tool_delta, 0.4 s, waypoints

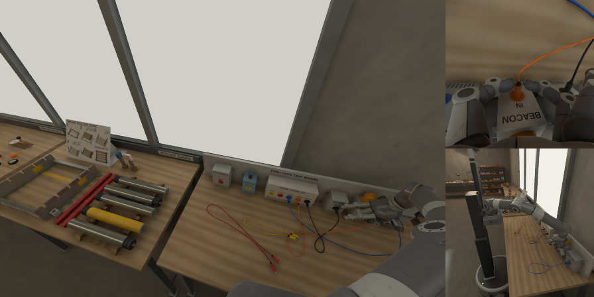R 744 843 428, -19 98 10, -96 -21 21, 18, tips 0 -22 158, 30 124 157, 0 19 160, -30 124 158. Base. Camera 899, 0 64 77, 100 0 0

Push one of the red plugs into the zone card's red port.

R507503481500500500499t500500500i500500500m500501500r500500500 B500500500
